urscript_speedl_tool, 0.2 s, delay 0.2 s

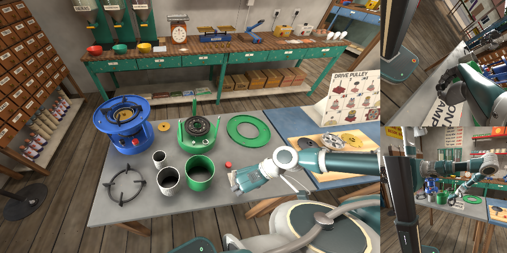R 200 591 197, -5 99 13, -94 0 -35, 13, tips 15 33 123, 24 63 125, 6 59 124, -10 42 56, -22 42 51. Base. Head -23 48. Camera 643, 0 74 67, 100 0 0

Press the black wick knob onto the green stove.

speedl(in_tool([-0.062, 0.019, -0.110, 0.00, 0.00, 0.09]), a=5)
rq_move(255)
set_thumb([0.000, 0.000, 0.000])
set_index([0.000, 0.000, 0.000])
set_middle([0.000, 0.000, 0.000])
set_ring([0.000, 0.000, 0.000])
set_little([0.000, 0.000, 0.000])
set_base([0.000, 0.000, 0.00])
set_head([0.00, 0.00])
